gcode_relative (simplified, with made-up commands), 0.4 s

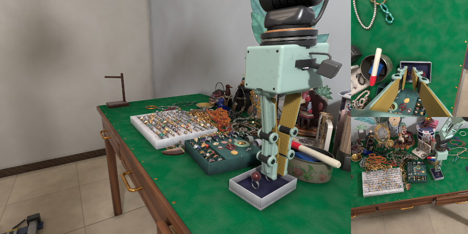R 801 155 57, 3 0 -100, -100 4 -3, 18. Camera 429 -107 286, 45 85 -28, 88 -47 -2

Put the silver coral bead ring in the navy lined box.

G91 G1 X0.0 Y0.0 Z4.7
